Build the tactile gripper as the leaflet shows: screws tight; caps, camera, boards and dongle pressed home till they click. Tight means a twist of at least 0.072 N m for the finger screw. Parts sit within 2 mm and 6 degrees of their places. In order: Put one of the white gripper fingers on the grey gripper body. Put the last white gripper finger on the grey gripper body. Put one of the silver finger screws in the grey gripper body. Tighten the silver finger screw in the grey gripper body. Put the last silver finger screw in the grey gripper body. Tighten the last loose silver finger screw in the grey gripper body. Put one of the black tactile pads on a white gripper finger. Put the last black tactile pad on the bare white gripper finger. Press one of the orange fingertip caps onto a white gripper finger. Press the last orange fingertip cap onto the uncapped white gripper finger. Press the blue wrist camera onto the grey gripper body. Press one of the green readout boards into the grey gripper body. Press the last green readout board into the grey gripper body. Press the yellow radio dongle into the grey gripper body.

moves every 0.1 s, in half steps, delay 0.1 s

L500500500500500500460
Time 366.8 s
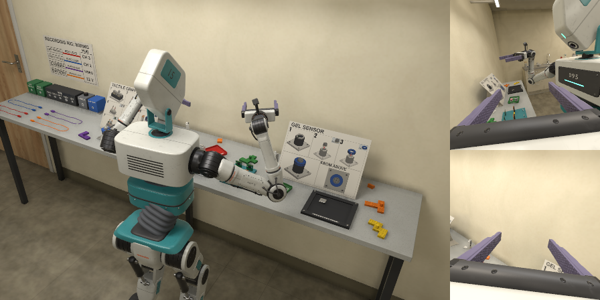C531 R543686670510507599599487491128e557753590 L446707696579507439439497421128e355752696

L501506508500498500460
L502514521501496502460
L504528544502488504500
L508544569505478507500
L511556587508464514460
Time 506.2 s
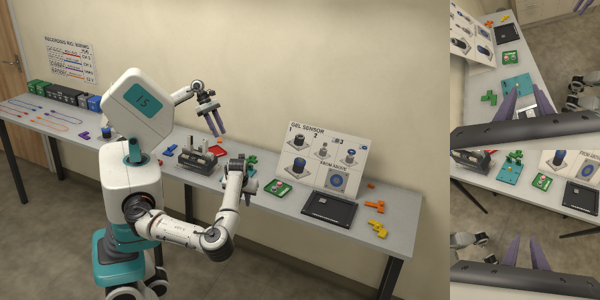C531 R521745551516590541593500464027e487704451 L503735674542582460433498426043e414716692

B500500429
B500500432
B500500439
B500500449
L499500503 B500500462
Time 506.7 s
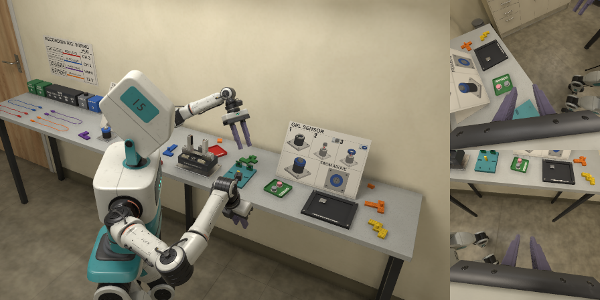C531 R516745521526590536581500441027e460704434 L530735644530582451417498445043e447716685

B500500476
R499500503 B500500490
R500500504 L498500505 B504500498
B510500499
B517500497
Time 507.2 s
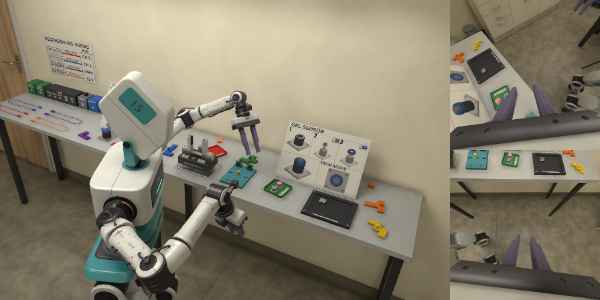C531 R514745515528590534577500437027e456704431 L536735637527582449413498450043e454716683

R504502498 B525500495
B532500494
B538500492
L502500499 B544499491
B549499490
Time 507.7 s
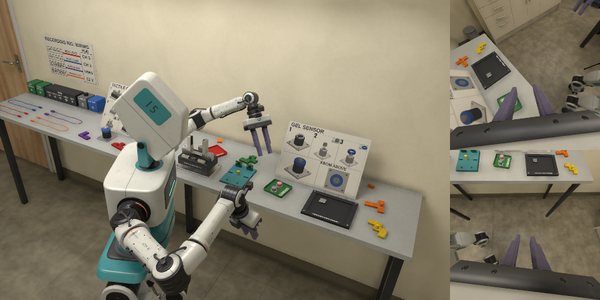C531 R530745511529590533576500435027e471704429 L554735633526582449412498452043e475716680

B554499489
B559500488
B563500488
B566499487
B568499486
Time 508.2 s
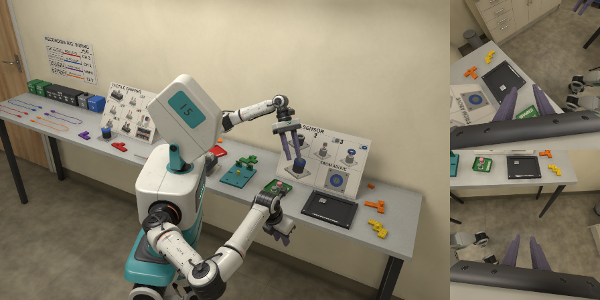C531 R560745503530590532573500432027e498704423 L589735623524582447410498456043e513716674

B570499486
B572499486
B572499486
B572499485
B571499485
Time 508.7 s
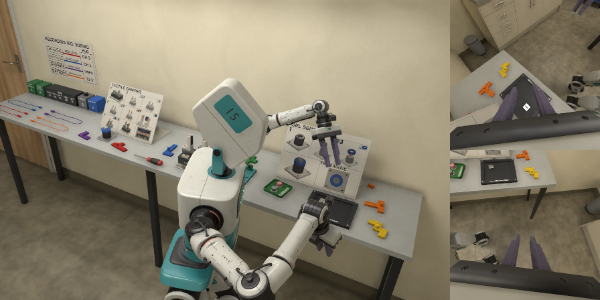C531 R595745490532590530569500428027e530704414 L631735609521582446408498461043e559716664

L500500500 B569499486
B566499487
B563499488
B560500488
B555500489
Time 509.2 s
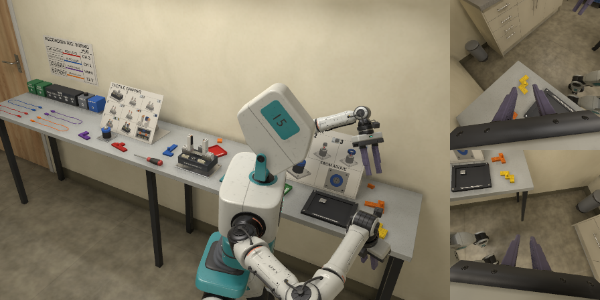C531 R628745477533590529565500424027e558704405 L670735594518582445406498466043e600716653

B550500490
B545499491
B539499492
B532500494
B525500495
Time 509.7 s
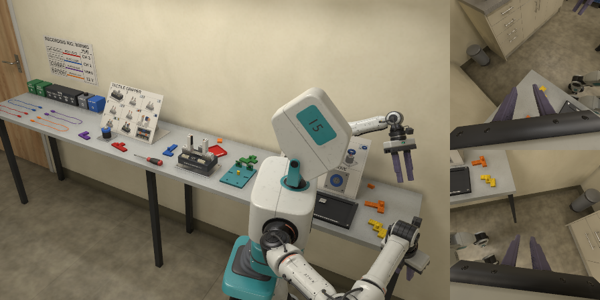C531 R650745467534590527563500422027e576704398 L696735582516582445405498469043e626716644

B519500496
B512500498
hold
hold
hold
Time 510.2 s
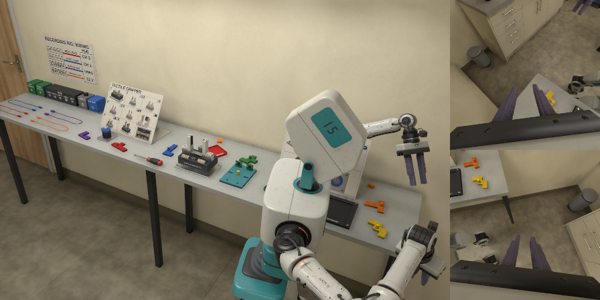C531 R657745464534590527562500421027e581704396 L704735579516582445405498470043e632716642

hold
hold
hold
hold
L501510513500494500500
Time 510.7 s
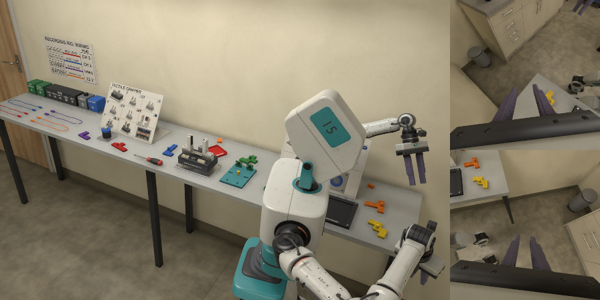C531 R656745465535590527562500421027e581704396 L703735579516582444405498470043e632716642

L502524530500486500500
L505538552503466501500
L509548566503444501500
L509546561503430501500
L508538553503424501500
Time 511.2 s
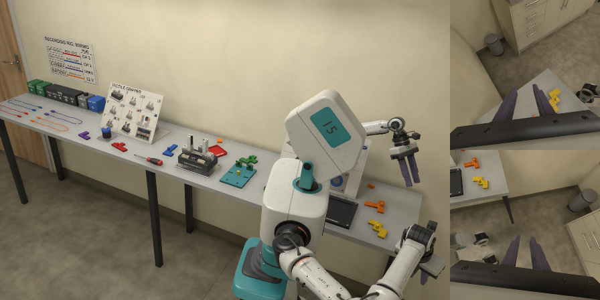C531 R656745465534590527562500421027e581704396 L705745593535583456424498435043e618717651

L505530548503422503500
L504528546502422504500
L504528544502420504500
L503528542502420504500
L500526541499422503500
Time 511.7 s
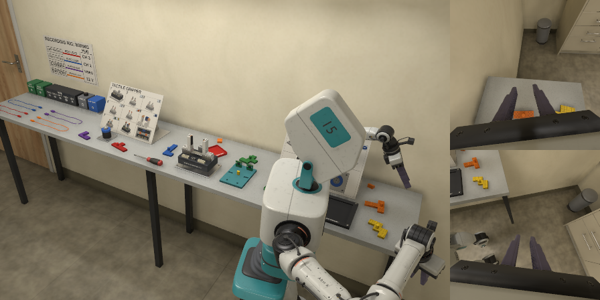C531 R656745465534590527562500421027e581704396 L706753605553585492487499401043e613717653

L498526542499422503500
L497526543500422504500
L496526541500420504500
L496526541500420504500e555506470
L493524540499422503500e552504469
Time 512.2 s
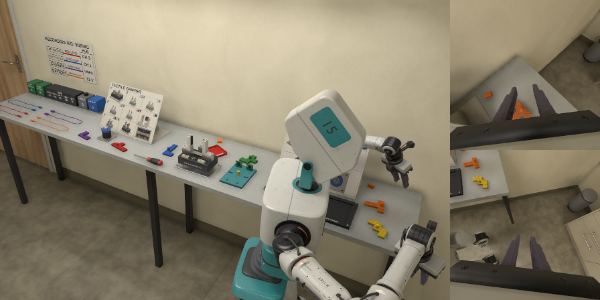C531 R656745465535590527562500421027e581703396 L706760616542586528557499418043e625720648

L492524538499422503500e548504469
L492524536497420503500e548514464
L491524534496420502500e542512467
L488528533498422501500
L491524534498422501500
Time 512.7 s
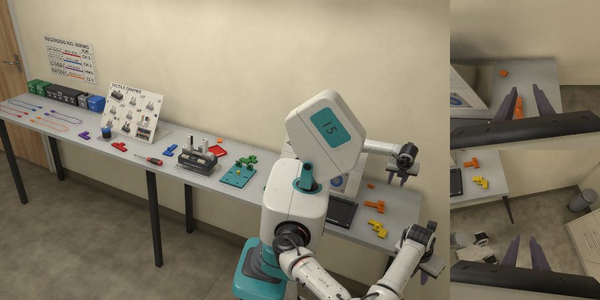C531 R656745465535590527562500421027e581704396 L703767626511588546598499479043e636722639

L491528534496422502500e534496468
L492530536496424502500e526486474
L494532542497424499500e522492475
L496540552499428498500
L497548560499438498500
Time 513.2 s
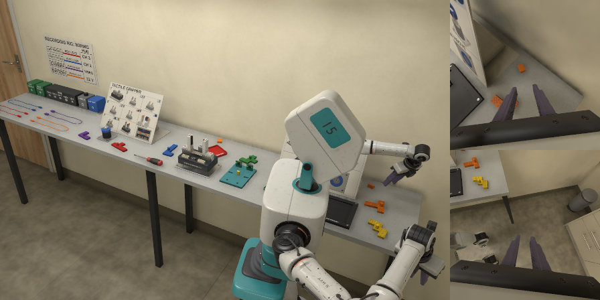C531 R656745464535590527562500421027e581704396 L702775637478589539587501549043e644721630

L500544550499460498500
L499532533499480498500
L501516517
hold
hold
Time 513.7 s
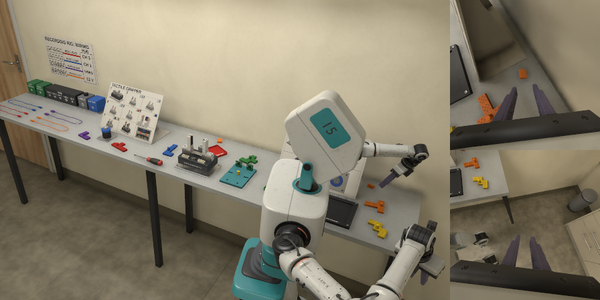C531 R656745465535590527562500421027e581704396 L701783645471590533575501566043e646723628

hold
hold
L486500508
L473498518503500501500
L462502534506502504500
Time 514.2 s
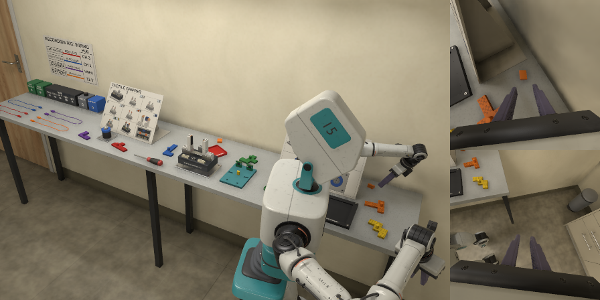C531 R656745465534590527562500421027e581704396 L699782647471590534576500565043e643724631

L459510541508504508500
L469528539505504507500
L480542530503502503500
L489544520
L492536512
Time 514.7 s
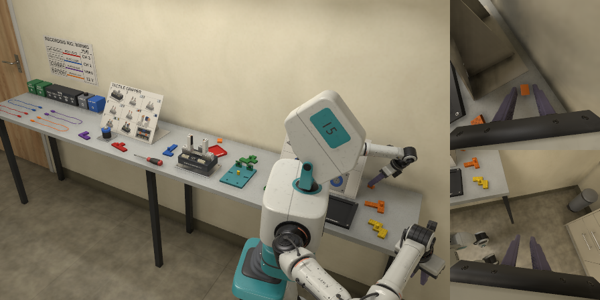C531 R656745465534590527562500421027e581704396 L692790656469587539577500563043e638726637

L495520504
hold
L502500499
hold
hold
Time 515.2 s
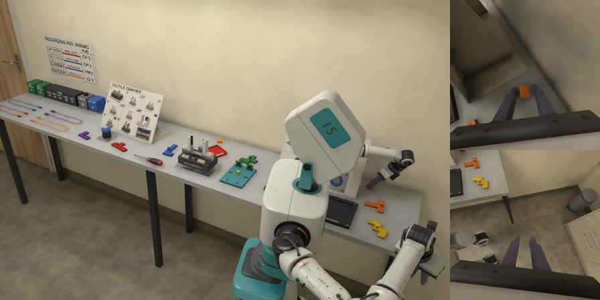C531 R656745465535590527562500421027e581704396 L691793657469587539577500563043e638727637

L500500500
hold
hold
L500500500500500500460
L500500500500500500460
L500500500500500500460
hold
hold
L500500500500500500472
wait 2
L500492500
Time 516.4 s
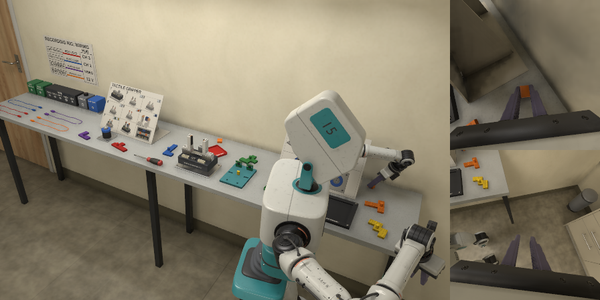C531 R656745465534590527562500421027e581704396 L691793657469587539577500563022e638727637

L500480500
L503460492500502500500
L508438479501506502500
L516426461501514502500
L523426442500524500500e513468490
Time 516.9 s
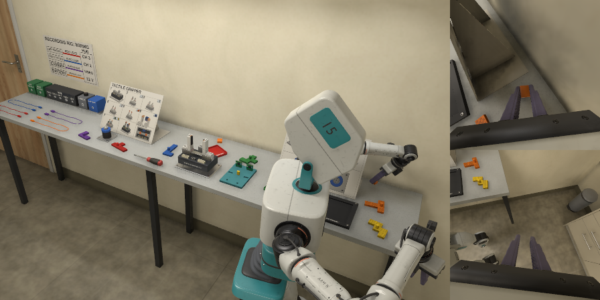C531 R656745465534590527562500421027e581704396 L693780652471587540581500559022e639723636

Re497492499 L523434436501530502500e511456491
Re498496501 L521448437501534502500e509456492
L519458442501536502500e502468495
Re502504499 L517460443498538501500e502470495
L513462444498538501500e502470495
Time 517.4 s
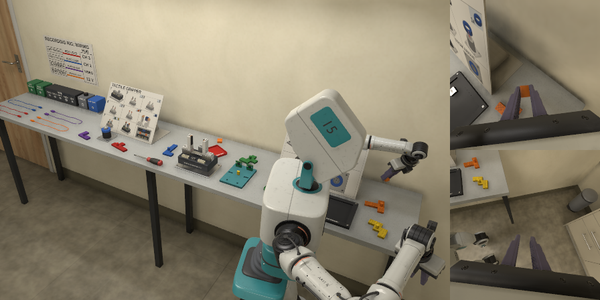C531 R656745465535590527562500421027e581703396 L698766636485586548595500530022e640713635

L509462446500536500500e502474495
L508462447500536500500e499480498
L503462446498538501500e499478498
L499462446498538501500e497478499
L497460447500536500500e498476496
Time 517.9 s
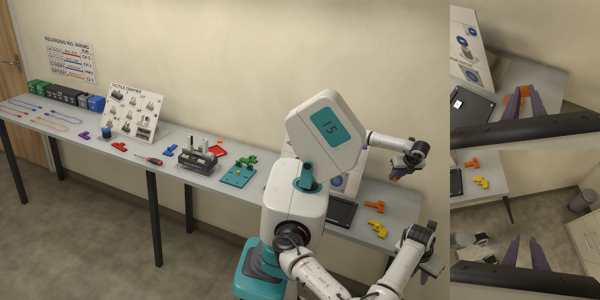C531 R656745465534590527562500421027e581704396 L700755621503586550600500494022e640707634

L493460449501536502500e497474497
L492458447499536503500e497474497
L490456441498536501500e498472494
L490450435500536500500e500468489
L486446428500532500500e506460478
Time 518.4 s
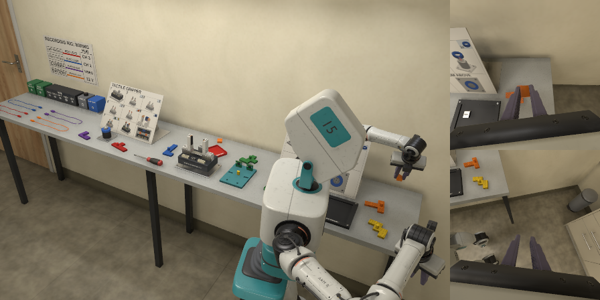C531 R656745465534590527562500421027e581704396 L697743605520586547592500461022e639699633

L484442422498524501500e508450468
L486448432498516501500e507450466
L490464452498508501500e505462472
L495480474e504478483
L498492490500502500500
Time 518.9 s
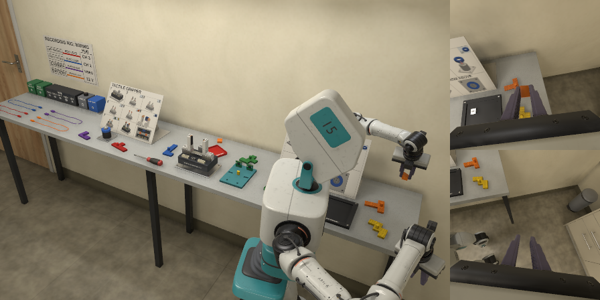C531 R656745465535590527562500421027e581704396 L694732590526587543586500449022e641689625

hold
hold
hold
B499500500
B495500499
B490500498
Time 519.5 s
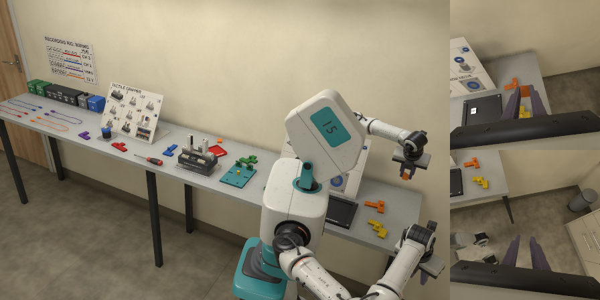C531 R656745465534590527562500421027e580704396 L693732590526587543585500448022e640688625

B485500497
B480500496
B475500495
B470500494
B466500493
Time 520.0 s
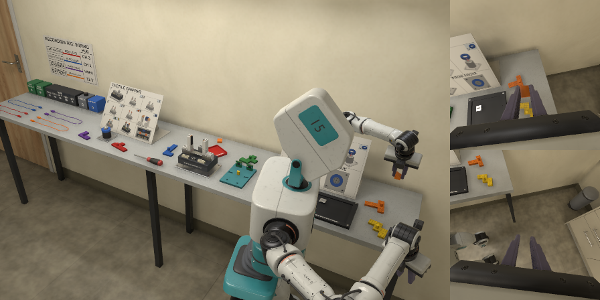C531 R643745466535590527561500420027e567704399 L683732591527586542584500446022e631688627

B462500492
B457501492
B453501491
B449501490
B446500489
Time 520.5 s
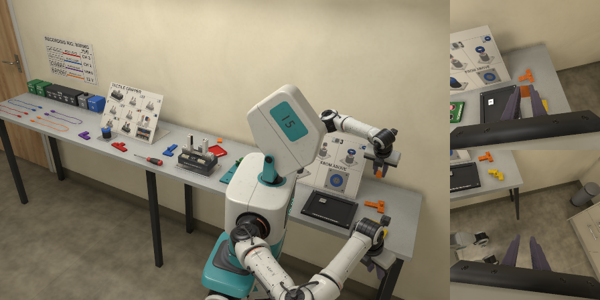C531 R618745471536590525558500418027e539704406 L662731594528586541583500444022e611688632

B442500488
B439501487
B436501487
B434501487
B432501487
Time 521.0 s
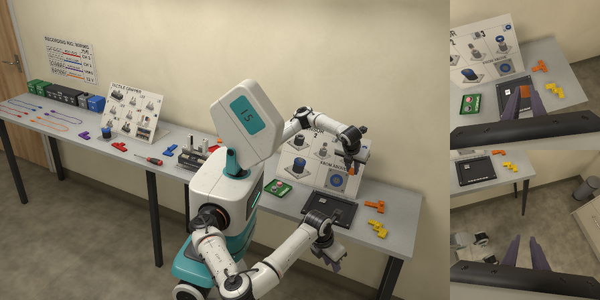C531 R583745478537590524554500416027e501704417 L633731599530586540580500440022e584688639

B430501486
B428501485
L500500500 B427501485
B426501485
B425501485
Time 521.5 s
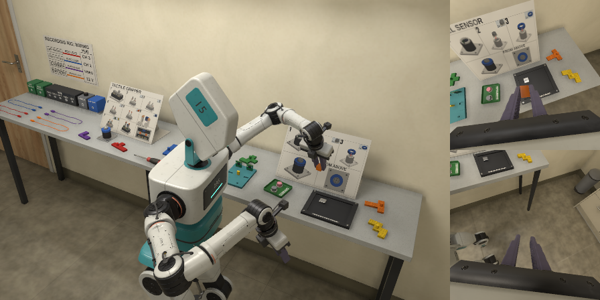C531 R543745488538590522549500413027e458704432 L599731606533586538576500435022e552688649

B425501485
B426501485
B426501485
B427501485
B428501486
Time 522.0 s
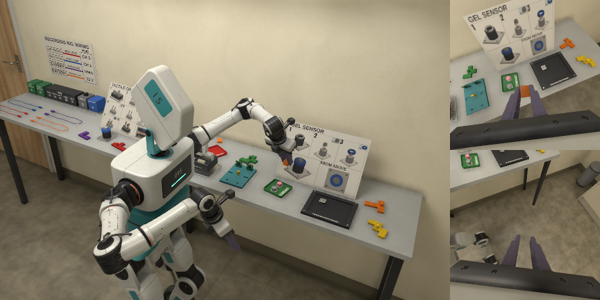C531 R502745501539590519544500410027e414704450 L565731616535586536573500431022e521688662

B430501486
B432500486
B434500487
B436501488
B439501488
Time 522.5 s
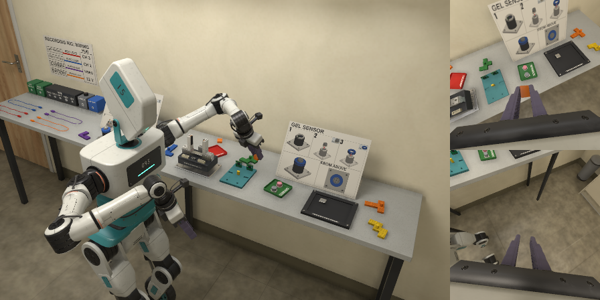C531 R465745515540590517539500408027e375704469 L534731626537586535569500428022e492688675

B442501488
B446501489
B449500490
B453500490
B457500491
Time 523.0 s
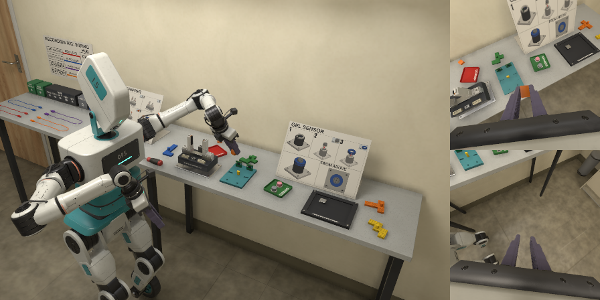C531 R437745528541590515536500407027e345704485 L510731636538586533566500425022e470688686

B462500492
B466500493
B471501494
B475501495
B480500496
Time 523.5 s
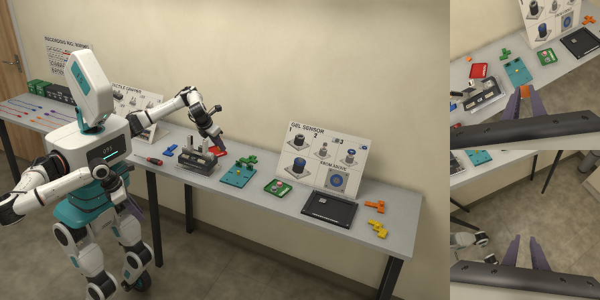C531 R420745536542590514533500406027e327704495 L496731642539586532564500423022e458688693

B485500497
B491500498
B496500500
B499500506
B500500520
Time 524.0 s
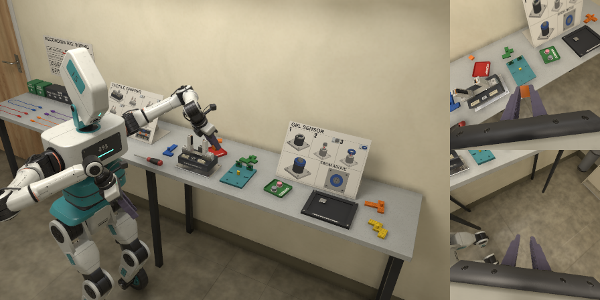C531 R417745538541590514533500406027e323704498 L493731645539586532564500423022e454688695

R501500502 L501500502 B500500537
L500500504 B500500552
L500500504 B499500561
R501500502 B499500565
B500500563
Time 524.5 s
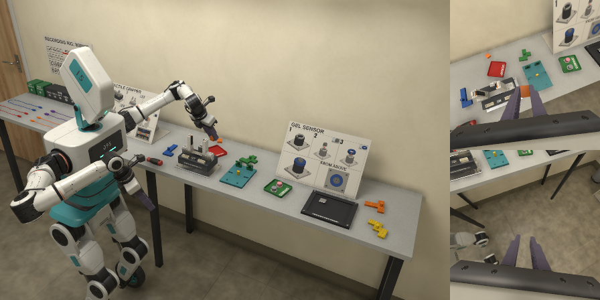C531 R433745555538590522551500414027e349704497 L487731674532587539578500437022e439689717

L500500500501498502500 B500500555
B500500542
L499500498 B500500526
R499500498
R498500496 L502500495
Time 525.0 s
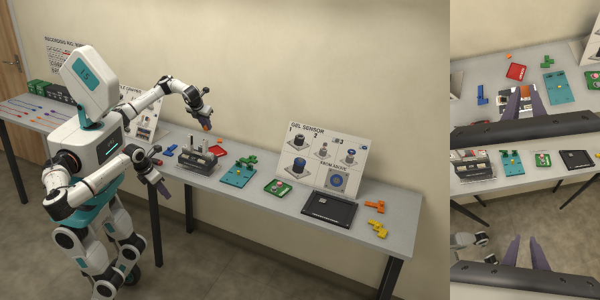C531 R442745568534590527562500422027e367704499 L480732694525587543586500449022e427688729

hold
hold
L499500503499502498500
hold
L500498500500500500500
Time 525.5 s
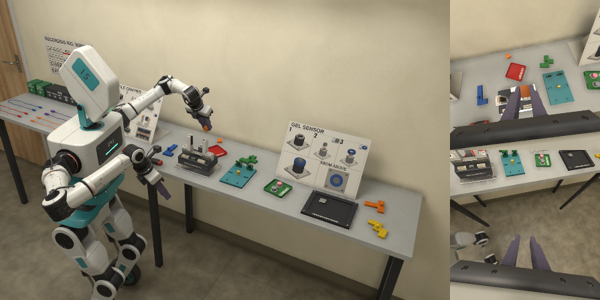C531 R442745568535590527562500421027e366704499 L480732693526587543585500448022e427689729

hold
hold
hold
L494512502498500501500e494498507
L490526502496500502500e488494512
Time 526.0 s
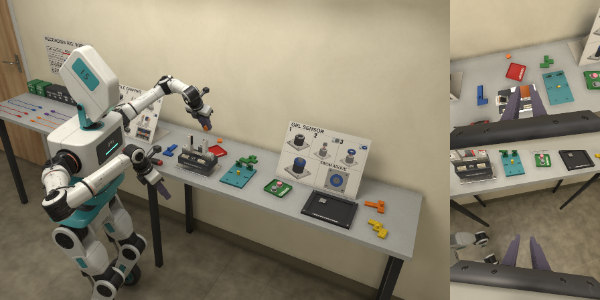C531 R442745568535590527562500421027e366704499 L479732693526587543585500448022e427688729

L486540504e484492513
L487548506502498499500e486490508
L493544503e491490504
L498532501e496496502
L500516500
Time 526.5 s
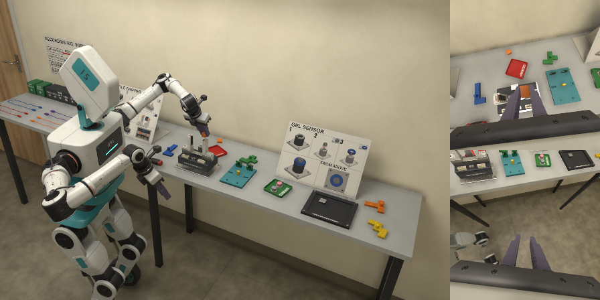C531 R442745568535590527562500421027e366704499 L477743694525587543586500449022e424686731

hold
hold
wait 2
L500506500
L500514500
L500518500
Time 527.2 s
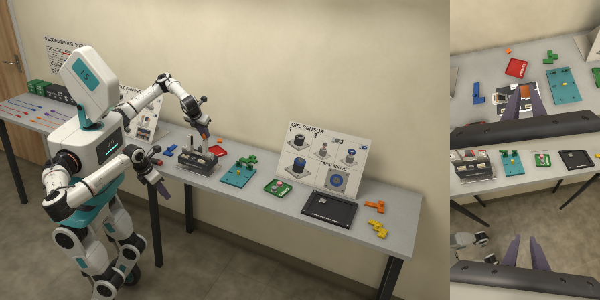C531 R442745568535590527562500421027e366704499 L477745694525587543586500449022e424687731

L500518500
L500518500
L500514500
hold
hold
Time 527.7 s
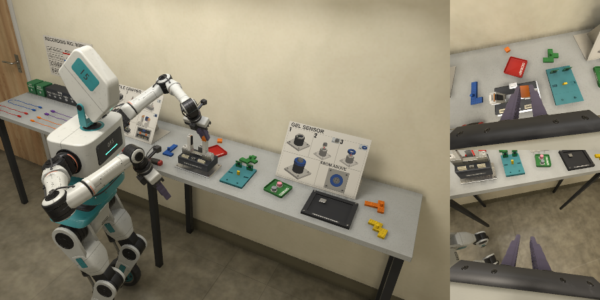C531 R442745568535590527562500421027e366704499 L477747693526587543586500449022e425688731

L498504501
L498496501
hold
hold
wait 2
L498496501502500499514
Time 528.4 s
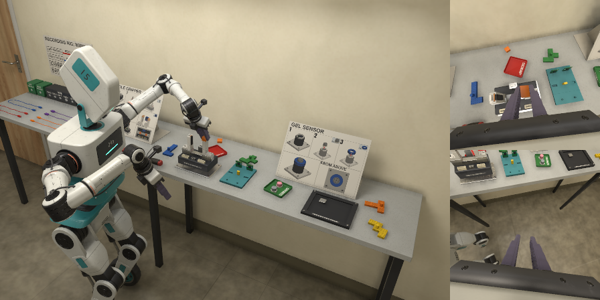C531 R442745568534590527562500421027e366704499 L477747693525587542586500449022e424688731

L498496501502500499510
hold
L500496500
L499492498
L498478494
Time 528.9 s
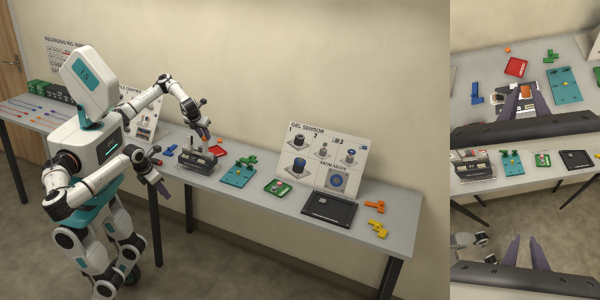C531 R442745568535590527562500421027e366704499 L477746694526586543586500449032e424687731

L496462495500500500517
L495452504
L501456523
L509472546500496500500
L517492565500494500500e479510528
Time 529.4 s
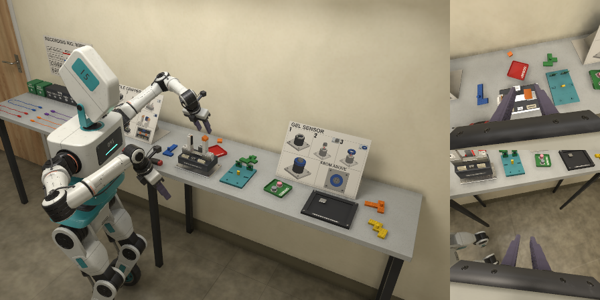C531 R442745568535590527562500421027e366704499 L477736698525587543586500450049e422686733

L526510571500492500500
L534526575502486499500
L541544576502482499500
L546556576504478498500
L544564573504478498500
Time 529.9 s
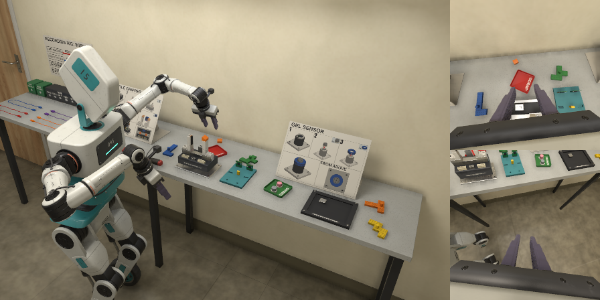C531 R442745568535590527562500421027e366704499 L487744718519586547593500462049e420692738

L539570570504476498500
L536572569504476498500e515520494
L530574570506476498500e513520494
L524572572505478496500
L515572576503480497500e511540504
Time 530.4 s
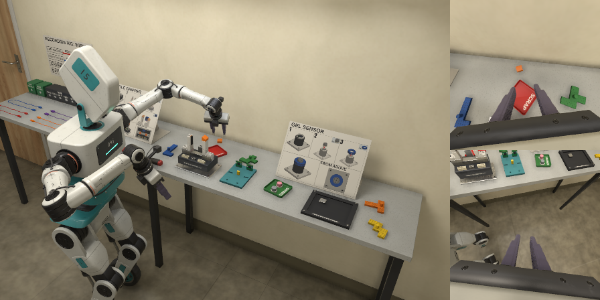C531 R442745568535590527562500421027e366704499 L496764737508584553599501484049e424699737

L507568582504482498500
L499564583504486498500
L492556582504490498500e487538521
L489546570502494499500
L493534549
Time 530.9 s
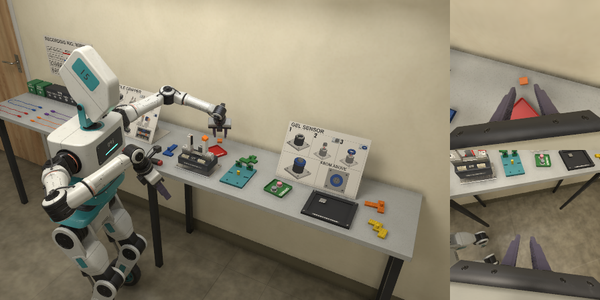C531 R442745568535590527562500421027e366704499 L495780759501583556600501497049e423709740

L498520525
hold
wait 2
L500500500
hold
hold
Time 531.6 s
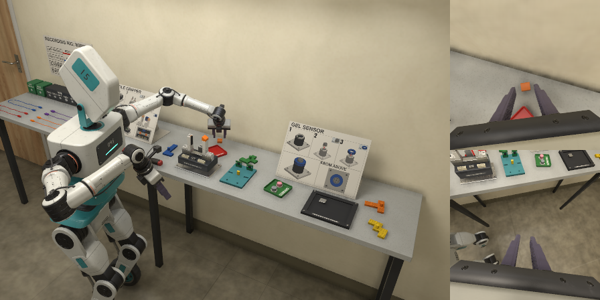C531 R442745568535590527562500421027e366704499 L495783762502583556600500496049e422710741

L501508506
L501518513500498500500
L501532517
L501542517
L500538515
L501526508
